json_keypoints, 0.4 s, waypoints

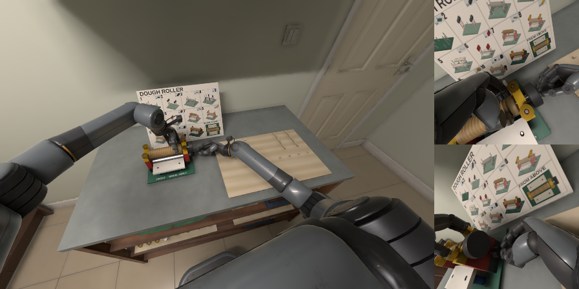R 600 -126 44, 5 97 -24, 96 -12 -27, 0, tips 17 41 121, 24 55 123, 6 56 123, -13 40 66. L 617 -27 106, -35 -14 -93, -94 12 33, 35, tips 10 -20 123, 26 -71 124, 6 -73 125, -15 -73 121. Base. Head -22 47. Camera 123 -30 619, 63 -25 -74, -37 -93 0
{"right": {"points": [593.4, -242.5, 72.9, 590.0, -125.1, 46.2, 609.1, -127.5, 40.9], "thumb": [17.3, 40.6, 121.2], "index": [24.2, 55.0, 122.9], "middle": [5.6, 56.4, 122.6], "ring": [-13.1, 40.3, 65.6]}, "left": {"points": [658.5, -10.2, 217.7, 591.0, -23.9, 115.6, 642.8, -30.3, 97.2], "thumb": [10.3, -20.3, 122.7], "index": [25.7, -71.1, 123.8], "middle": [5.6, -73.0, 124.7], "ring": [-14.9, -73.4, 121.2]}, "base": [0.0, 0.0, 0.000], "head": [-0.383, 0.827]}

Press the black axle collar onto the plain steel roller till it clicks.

{"right": {"points": [593.5, -242.2, 73.0, 587.0, -124.5, 47.2, 612.1, -127.6, 40.1], "thumb": [16.3, 34.2, 123.2], "index": [24.3, 58.8, 124.4], "middle": [5.6, 59.4, 124.2], "ring": [-13.1, 40.3, 67.1]}, "left": {"points": [657.6, -9.0, 213.4, 596.5, -22.6, 109.0, 634.7, -27.5, 95.3], "thumb": [19.9, -73.2, 96.8], "index": [22.8, -41.4, 112.5], "middle": [5.6, -53.7, 117.7], "ring": [-14.0, -64.8, 119.3]}, "head": [-0.384, 0.827]}
